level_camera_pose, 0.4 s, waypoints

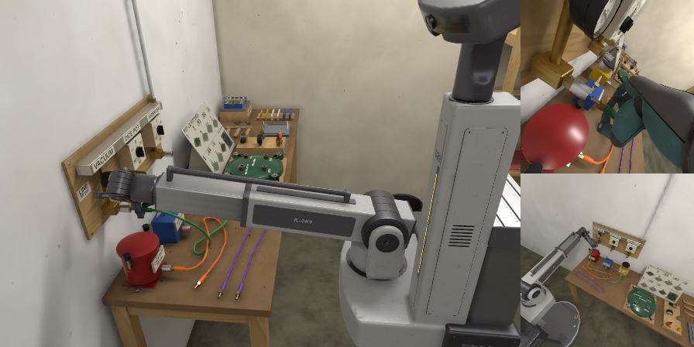R -403 679 1025, -3 99 14, 12 -14 98, 0, tips 18 36 104, 19 59 103, 7 32 70, -8 29 64, -17 31 56. Base. Camera 925, -3 48 88, 100 6 0
R399670506497599514512486598000t500500500i500500500m500500500r500500500l500500500 B500500500

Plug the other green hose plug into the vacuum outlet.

R399670507499599514510486599000t502510494i503489494r500500498l501500501
